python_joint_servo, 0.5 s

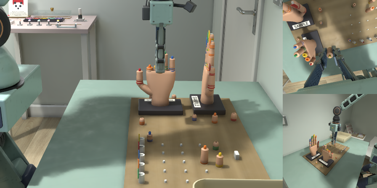R joints -26 21 4 108 -2 50 27, 428 222 195, 0 0 -100, 7 -100 0, 18. Torso joints 354. Base. Camera 456 -952 546, -6 93 -35, 100 7 0
arm.servo_j([-0.447, 0.375, 0.075, 1.885, -0.038, 0.880, 0.468])
arm.gripper.move(0.018)
torso.move(0.354)
base.move(0.000, 0.000, 0.000)

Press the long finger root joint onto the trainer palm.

arm.servo_j([-0.593, 0.426, 0.115, 1.671, -0.053, 1.044, 0.650])
arm.gripper.move(0.000)
